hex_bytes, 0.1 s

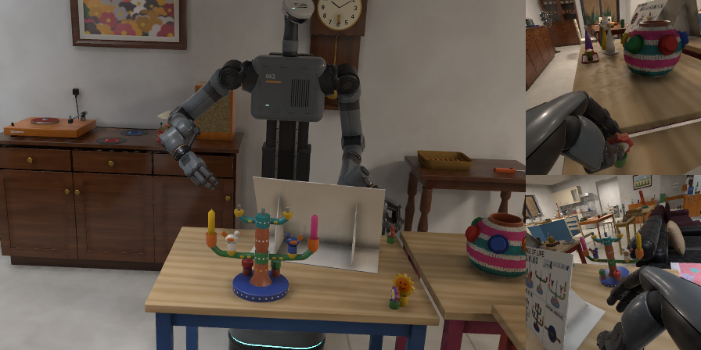R -152 541 1787, 72 69 4, 6 -1 -100, 39, tips 17 19 124, 26 75 125, 6 75 125, -13 40 67. L 476 691 1782, 4 85 -53, -100 0 -6, 6, tips 16 -35 123, 24 -57 125, 6 -58 124, -13 -41 60. Base. Camera 754, 1 28 96, 100 -3 0

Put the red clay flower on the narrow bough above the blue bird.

8008008008008008009728008008008008008008008008008008008008B983B73B7B280087BFFF800800800800800800800800800800800800800800800
